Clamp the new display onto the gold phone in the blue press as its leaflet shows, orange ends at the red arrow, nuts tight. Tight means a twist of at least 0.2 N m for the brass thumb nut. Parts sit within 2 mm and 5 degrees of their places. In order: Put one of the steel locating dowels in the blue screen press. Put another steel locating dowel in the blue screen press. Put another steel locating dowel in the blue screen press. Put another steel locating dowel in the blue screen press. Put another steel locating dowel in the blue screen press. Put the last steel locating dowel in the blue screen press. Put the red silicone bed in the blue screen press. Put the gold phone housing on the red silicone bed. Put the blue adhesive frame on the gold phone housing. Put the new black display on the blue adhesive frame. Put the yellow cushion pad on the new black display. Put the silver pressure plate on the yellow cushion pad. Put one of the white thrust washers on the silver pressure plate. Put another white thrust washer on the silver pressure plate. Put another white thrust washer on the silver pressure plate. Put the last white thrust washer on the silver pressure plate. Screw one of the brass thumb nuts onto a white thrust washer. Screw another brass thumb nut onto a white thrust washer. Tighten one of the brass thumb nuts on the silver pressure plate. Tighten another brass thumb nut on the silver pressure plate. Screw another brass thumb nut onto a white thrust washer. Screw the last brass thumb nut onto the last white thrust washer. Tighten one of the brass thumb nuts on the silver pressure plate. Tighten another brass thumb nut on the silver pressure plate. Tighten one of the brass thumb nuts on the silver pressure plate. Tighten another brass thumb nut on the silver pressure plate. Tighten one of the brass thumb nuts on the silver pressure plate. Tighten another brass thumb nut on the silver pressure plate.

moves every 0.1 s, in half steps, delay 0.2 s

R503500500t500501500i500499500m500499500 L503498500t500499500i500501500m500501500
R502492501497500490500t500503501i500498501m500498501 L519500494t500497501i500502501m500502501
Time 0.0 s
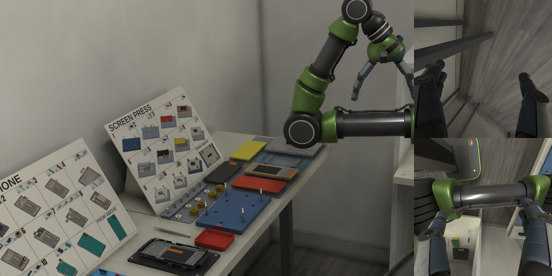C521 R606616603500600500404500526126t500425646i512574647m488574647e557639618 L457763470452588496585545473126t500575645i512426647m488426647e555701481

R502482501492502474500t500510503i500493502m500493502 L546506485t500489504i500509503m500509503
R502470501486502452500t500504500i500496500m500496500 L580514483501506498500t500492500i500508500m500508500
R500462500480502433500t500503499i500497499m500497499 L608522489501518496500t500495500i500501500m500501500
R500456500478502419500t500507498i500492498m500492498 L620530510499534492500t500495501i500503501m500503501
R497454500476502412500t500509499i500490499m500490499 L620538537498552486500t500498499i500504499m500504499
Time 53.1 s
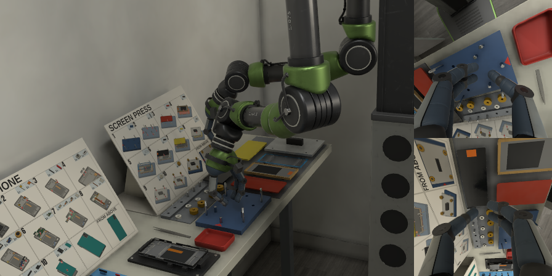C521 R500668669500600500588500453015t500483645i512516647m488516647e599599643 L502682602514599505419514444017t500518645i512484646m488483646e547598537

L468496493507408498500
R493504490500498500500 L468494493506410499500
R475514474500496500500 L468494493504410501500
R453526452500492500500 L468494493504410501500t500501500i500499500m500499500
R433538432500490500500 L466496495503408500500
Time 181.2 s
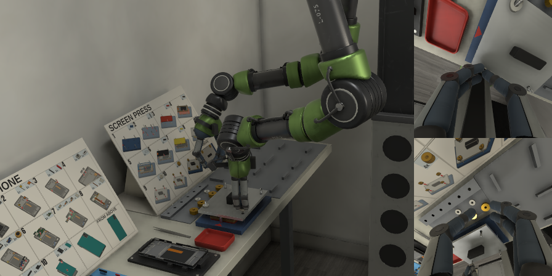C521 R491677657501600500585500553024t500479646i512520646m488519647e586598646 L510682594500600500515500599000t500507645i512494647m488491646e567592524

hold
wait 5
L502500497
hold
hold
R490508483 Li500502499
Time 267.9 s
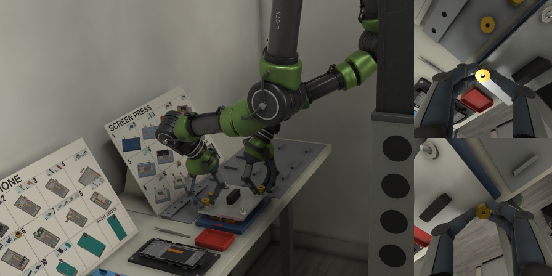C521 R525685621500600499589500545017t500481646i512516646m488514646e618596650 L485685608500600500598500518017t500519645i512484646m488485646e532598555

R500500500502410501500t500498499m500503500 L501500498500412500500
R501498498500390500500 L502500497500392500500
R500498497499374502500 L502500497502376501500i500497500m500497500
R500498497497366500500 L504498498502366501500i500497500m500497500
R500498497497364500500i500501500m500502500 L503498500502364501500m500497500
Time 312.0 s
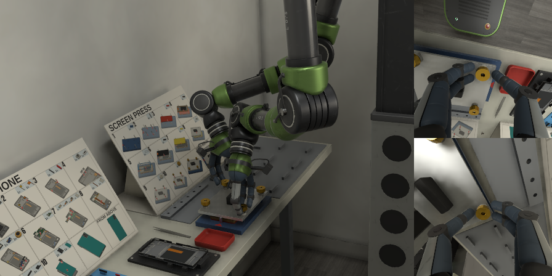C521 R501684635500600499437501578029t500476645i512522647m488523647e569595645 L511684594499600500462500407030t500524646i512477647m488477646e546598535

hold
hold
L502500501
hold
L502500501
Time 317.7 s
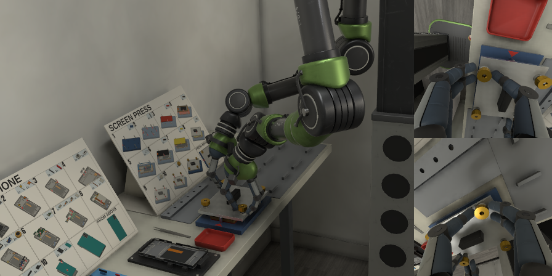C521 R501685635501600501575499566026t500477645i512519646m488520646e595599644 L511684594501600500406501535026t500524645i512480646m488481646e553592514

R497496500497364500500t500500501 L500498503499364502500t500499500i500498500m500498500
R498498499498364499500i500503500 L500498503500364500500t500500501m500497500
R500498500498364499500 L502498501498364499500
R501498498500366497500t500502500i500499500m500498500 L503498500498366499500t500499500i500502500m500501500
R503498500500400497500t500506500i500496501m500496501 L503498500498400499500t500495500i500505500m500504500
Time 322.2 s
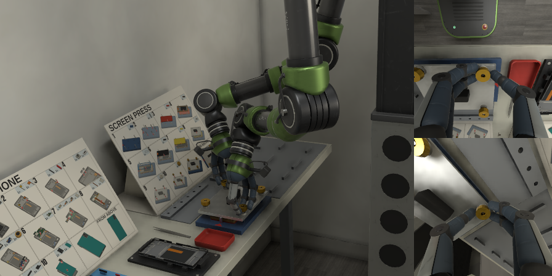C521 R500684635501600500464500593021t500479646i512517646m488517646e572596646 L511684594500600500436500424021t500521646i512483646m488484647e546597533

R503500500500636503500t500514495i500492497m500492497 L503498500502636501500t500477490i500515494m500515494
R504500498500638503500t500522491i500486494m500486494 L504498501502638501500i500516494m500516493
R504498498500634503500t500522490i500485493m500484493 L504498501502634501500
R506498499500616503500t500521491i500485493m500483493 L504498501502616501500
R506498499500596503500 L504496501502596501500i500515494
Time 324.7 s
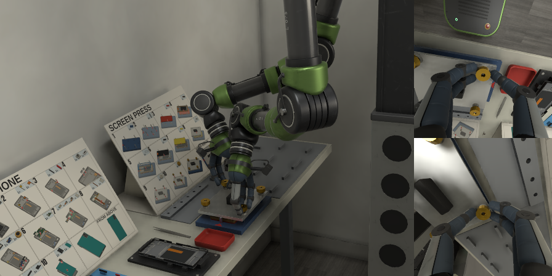C521 R500684635500600499442500582020t500481646i512517647m488518647e570596645 L510685594499600500456500410021t500520646i512483647m488482646e546598534

R503498502500632500500t500515495i500494497m500492497 L504498501500632500500t500491497i500506497m500504498
R503498500500636500500t500523491i500489495m500487495 L503498500500636500500t500482494i500512495m500510496
R502498501502638501500t500524489i500485493m500484493 L501498498500636500500t500475489i500517492m500515493
R503498502502638501500i500485494 L503498500502636501500t500477490
R503498502500636503500t500522490 L504498501502634501500i500517493
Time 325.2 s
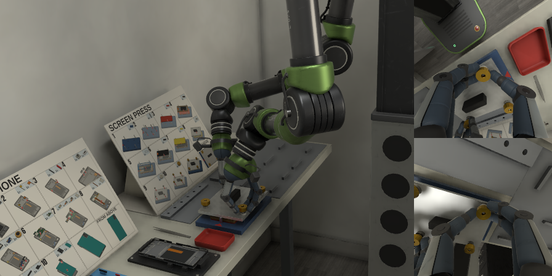C521 R500685635501600500520500598015t500483645i512515646m488516646e582598645 L511685594501600500404501471016t500519645i512485646m488486646e547596524

R506498502500618503500i500486494m500485494 L504498501502618501500
R504498501499600504500 L506498499502600501500
R504498501500584503500 L506498499502584501500
R504498501500568503500t500513495i500491497m500491497 L503498500503568502500t500486495i500510497m500509497
R503498500500542503500t500502500i500499500m500498500 L503498500504542501500t500498499i500502499m500502499
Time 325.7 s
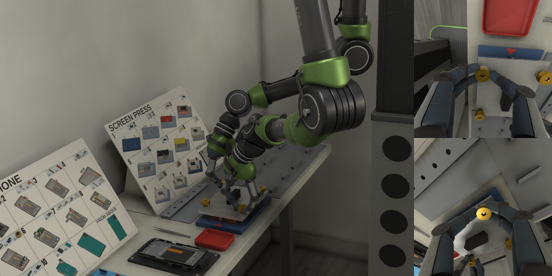C521 R500685635501600500589499546015t500483645i512515645m488516646e595599644 L510685594501600498417501556015t500518644i512486646m488486646e554592514

R506498499500510503500t500499500i500501500m500501500 L503498500503510500500t500501500i500499500m500499500
R504500501502474501500t500498500i500502500m500502500 L506498499501472498500t500502500i500498500m500498500
R503500500502446501500t500497499i500503499m500504499 L503500500500444500500t500503500i500497500m500496500
R500500500500430500500t500498499i500504500m500504500 L502500501500428500500i500497500
R500498500500408500500 L499500502500408503500
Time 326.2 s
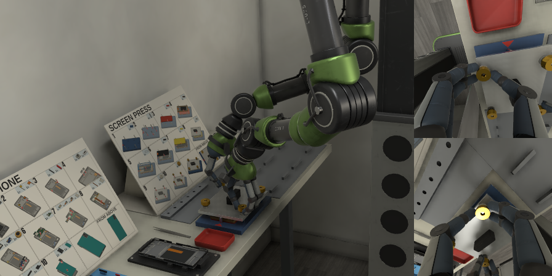C521 R500685635501600500593499538022t500478645i512517646m488518646e597599644 L511685594501600499422501563022t500523645i512483646m488483646e557591513

R500498500500388500500 L499498502500388503500
R498498499499372502500 L499498502500372503500
R498498499497366500500 L500498503500366503500
R500498500497364500500m500501500 L500498503499364502500t500499500i500497500m500497500
R500498500498364499500i500502500m500502500 L502498501500364500500t500500501
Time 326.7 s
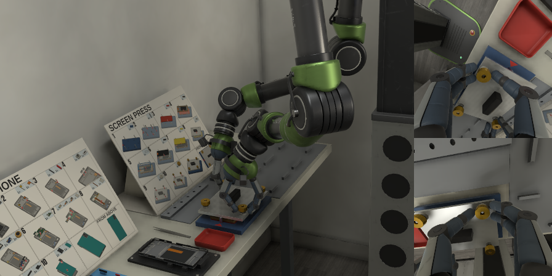C521 R501685635500600501536499593026t500477645i512520646m488520646e587599645 L511685594500600501401500487025t500523645i512481646m488481646e548594520

R500498500498364499500t500499500 L502498501498364499500i500497500m500497500
R500498500500366497500t500501501i500499501m500498501 L503498500498368499500t500499500i500502500m500501500
R503496500500400497500t500508501i500497501m500496501 L503498500498400499500t500495500i500505500m500504501
R503496500501448498500t500504500i500496500m500495500 L503498500498448499500t500495500
R503498500501516498500t500500499i500495500m500494500 L503498500498516499500t500495500i500505500m500504500
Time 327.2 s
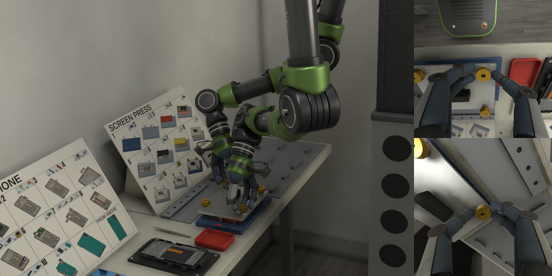C521 R500685635499600500450500586026t500478645i512521646m488521647e573596646 L511685594499600501448500415026t500523645i512479646m488479646e546597532

R502498501501574498500t500499500i500495500m500495500 L504500501498574499500t500501500i500505500m500505500
R502498501500614500500t500503499i500499499m500498499 L504500501498612499500t500492497i500505498m500505498
R504498501500630500500t500512496i500495497m500492496 L503498502500630500500t500483493i500510496m500511496
R503498500500636500500t500520492i500489495m500487494 L503498500500634500500t500477489i500513494m500514494
R502498501500636500500t500523489i500485494m500484493 L502498501500636500500t500478490m500513495
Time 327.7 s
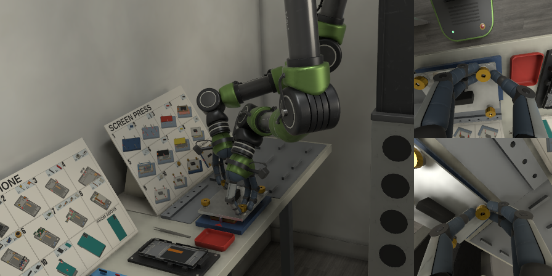C521 R500685635501600500488500599018t500481645i512516646m488515646e578597646 L511685594500600500419500442017t500519645i512485646m488485646e546597528

R502498501500636503500t500522490i500485494 L503496500500636500500t500478490i500514494m500514494
R502498501500636503500 L504496501502636501500t500478490i500515494m500515494
R503498502500620503500 L504496501502620501500
R503498502500602503500 L504496501502602501500
R504498501502586504500 L506496499503586500500
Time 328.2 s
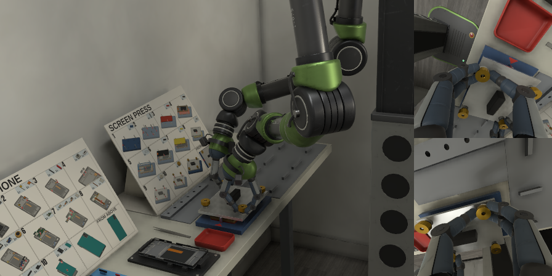C521 R500685635502600500571498571015t500482644i512515645m488515646e592599644 L510685594501600499404501528015t500518645i512486646m488486646e550593517

R503498500502570504500t500514495i500490497m500489496 L503496500504570501500t500485494i500510496m500510496
R503496500502544504500t500503499i500498499m500497499 L503496500504544501500t500496499i500502499m500502499
R503498500500512503500t500499500i500501500m500501500 L504496501502512501500t500501500i500499500m500499500
R503498500502476501500t500498500i500502500m500502500 L504498501500474500500t500502500i500498500m500498500
R502500501500448500500t500497500i500503500m500503500 L503498500500446500500t500503500i500497500m500497500
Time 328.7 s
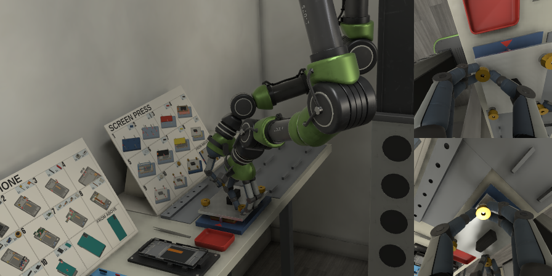C521 R500685635501600500597499525017t500481645i512515646m488515646e598599644 L511685594500600499432500573017t500519645i512485646m488485646e559591514

R502500501500430500500i500503500m500503500 L500500500502430501500i500497500m500496500
R500500500499412502500 L500500500502412501500t500501499m500497500
R500498500499390502500t500500499 L499498502502390501500t500501499
R498498499499374502500 L500498503502374501500
R497496500497366500500 L500498503500366503500
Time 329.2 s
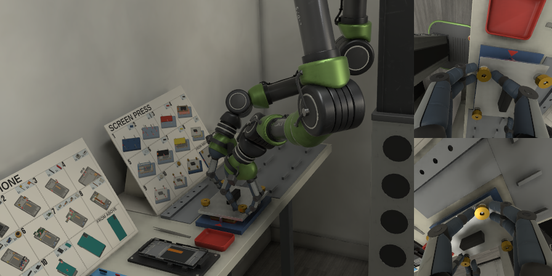C521 R501685635501600501577499564024t500477645i512519646m488519646e596599644 L511685594501600500407501537025t500523645i512481646m488481646e553592514

R497498500498364499500 L500498503499364502500t500499500i500497500m500497500
R500498500498364499500t500500501i500502500m500503500 L502498501497362500500t500499501
R502498501498364499500t500499501 L502500501498364499500t500500501i500497500
R503498500500364497500t500499501i500503501m500503500 L503500500498364499500
R503496500500396497500 L503498500498396499500
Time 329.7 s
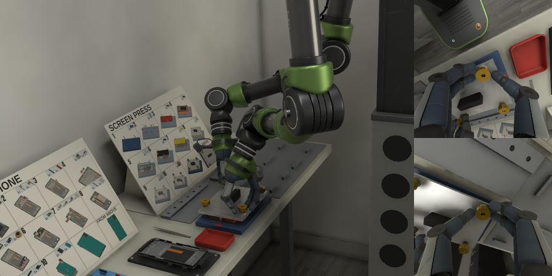C521 R500685635499600500489500599026t500477644i512520646m488520646e580598645 L511685595499600501419500442028t500523645i512479646m488478646e547596526

R501496498500440497500 L504498498498440499500
R503498500501476498500
hold
hold
hold
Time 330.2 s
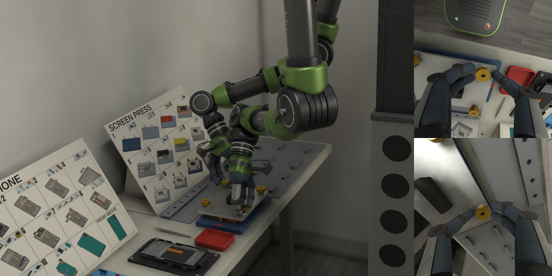C521 R500685635500600500437500577029t500476645i512522647m488523646e569595645 L511685594499600500462500407029t500524645i512478646m488478646e546598535

R500498500500502500500t500504500i500495500m500496500 Lt500496500i500505500m500504500
R500498500500510500500 L500500500500508500500i500509500
R502498501500546500500t500504500i500495500m500496500 L500500500500546500500t500495500i500504500
R503500500502586501500t500499500i500495500m500496500 L502498501500588500500t500501500i500504500m500504500
R503500500502618501500i500496500m500496500 L503498500500618500500t500501500i500499500m500504500
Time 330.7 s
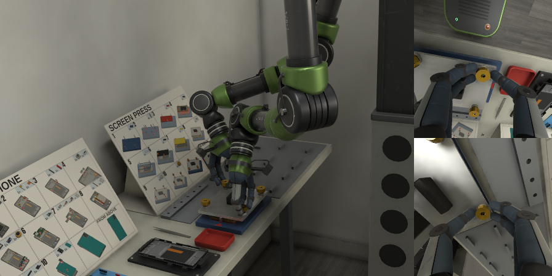C521 R500684635500600500440500580023t500479645i512518647m488520646e569595645 L511685594499600500459500409022t500521645i512483646m488481646e546598535

R503498500500632500500i500497500m500496500 L503498500500630500500
R503498500499636502500t500505499i500497499 L503500500500634500500t500495499i500502500
R503498500499636502500t500514495i500491496m500492497 L503498500500636500500t500486495i500510497m500507497
R504500498499636502500t500522491i500485493m500486494 L503498500502636501500t500479491i500516494m500513494
R504498498500634503500t500522490i500484493m500484493 L503498500502632501500t500477490i500516494m500515494
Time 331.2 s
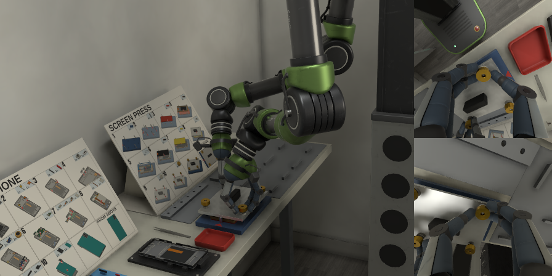C521 R500685635501600501523499597018t500479645i512514646m488516647e582598645 L511685594501600500404501473019t500521645i512484646m488485646e547596524

R506498499500616503500i500483493m500484493 L503498500502616501500
R506496499499596504500 L504496498502598501500i500515493
R506496499500582503500 L504496498503584502500
R504498498500566503500t500512496i500491497m500491497 L503496500504564501500t500488496i500509497m500508497
R502498497500540503500t500501500i500499500m500499500 L503496500504538501500t500499500i500501500m500501500
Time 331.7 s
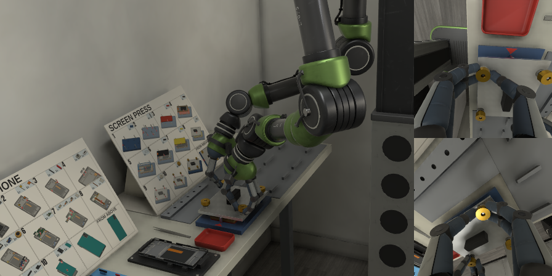C521 R500685635501600500589499545015t500482644i512513646m488515646e596599644 L511685594501600498418502557015t500519644i512486646m488486645e554592514

R504498498500506503500t500499500i500501500m500501500 L503498500503504500500t500501500i500499500m500499500
R503498500502468501500t500498500i500502500m500503500 L503498500500468500500t500502500i500498500m500497500
R503500500501442498500t500497499i500503499m500504499 L503500500500442500500t500503500i500496500m500496500
R500500500500426500500m500503500 L502500501502426501500t500502499
R500500500500408500500m500502500 L499498502502408501500i500498500
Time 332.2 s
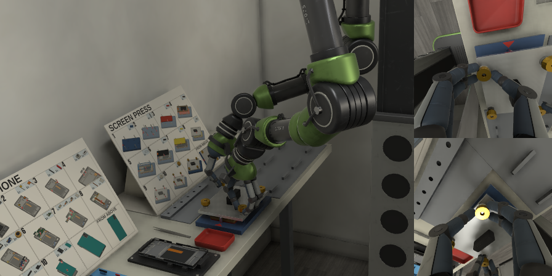C521 R501684635500600500594500534021t500478645i512516646m488517646e598599644 L511685594501600499425501566021t500523645i512484646m488484646e558591513

R500498500499388502500 L499498502500388503500
R498498499499372502500 L499498502500372503500
R498498499497364500500t500500501i500504501m500503501 L500498503499364502500t500499500i500497500m500497500
R498498499497364500500t500501501 L500498503499362502500t500499501i500496500
R500498500498364499500t500500501i500504500 L502498501498364499500t500500501m500497500
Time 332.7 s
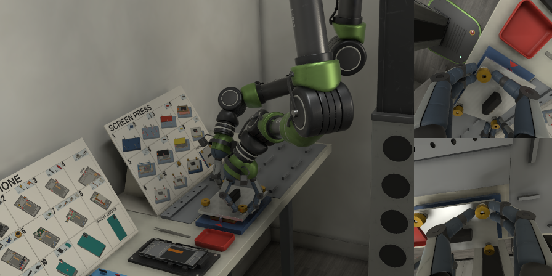C521 R501685635500600501544499590025t500477644i512518646m488519646e591599644 L511685594500600501400500495025t500524644i512481646m488481646e549593517

R502498501500364497500i500503500m500502500 L502498501498364499500m500498501
R502498501500368497500t500502501i500497500m500496500 L503498500498370499500t500498500i500503500m500502500
R503496500500404497500t500504501m500495500 L503498500498406499500t500496500i500504500m500504500
R503498500500454497500t500504500m500495500 L503500500498454499500t500496500i500504500
R503498500501522498500t500501500i500496500m500495500 L503500500498522499500t500496500i500504500m500504500
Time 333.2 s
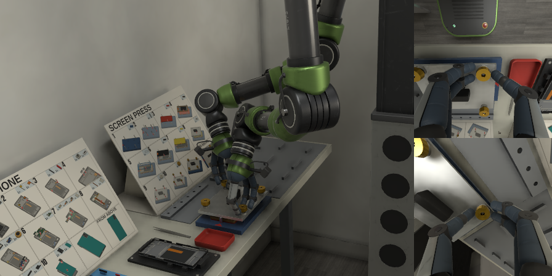C521 R500685635499600499444500583024t500478646i512520646m488519647e570596645 L511685594499600501455500411025t500522645i512480646m488480646e546598534

R502498501503578500500i500496501m500496500 L504500501498578499500t500501500i500504500m500504500
R502498501502616501500i500496501m500499500 L504500501498616499500i500504500m500504500
R504500501500630500500t500507498i500497499m500495498 L504498501500630500500t500495498i500502499m500501499
R503500500499636502500t500514495i500493496m500491496 L501498498500634500500t500485495i500507497m500507497
R503498500499636502500t500520491i500489494m500486494 L501498498500636500500t500477491i500513495m500513495
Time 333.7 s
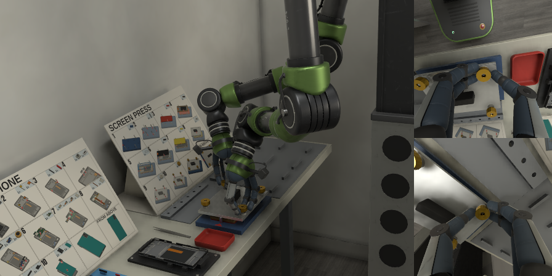C521 R500685635500600501481499598020t500479646i512515647m488516647e575597646 L511685595500600500423500436020t500522646i512485646m488485646e546597530

R503498500499636502500t500521491i500487494m500485494 L502498501502638501500t500477490i500515494m500515494
R502498501500634503500t500521491m500484494 L504498501502636501500t500478490m500516494
R502496501500618503500t500521491i500486494m500483493 L504496501502618501500
R503496502500600503500 L504496501502598501500
R503496502500584503500 L504498501503584500500
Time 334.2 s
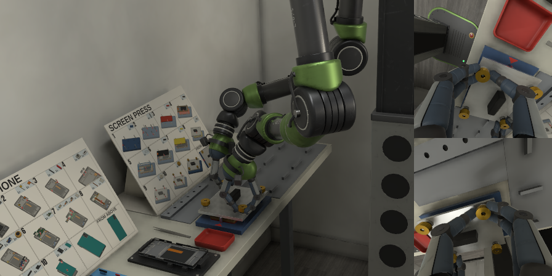C521 R500685635502600500578498563015t500482645i512514646m488514646e594599644 L510685594501600499407501538015t500518645i512487645m488486645e552592515

R503498500502568504500t500513495i500491497m500490496 L504498501504568501500t500486495i500508497m500509497
R503498500502542504500t500502499i500499499m500498499 L504498501504542501500t500498499i500501499m500502499
R502498501500508503500t500499500i500501500m500501500 L504498501502510501500t500501500i500499500m500499500
R503498502500472500500t500498500i500502500m500502500 L504498501500472500500t500502500i500498500m500498500
R502498501500446500500t500497500i500503500m500503500 L503498500501444498500t500503500i500497500m500496500
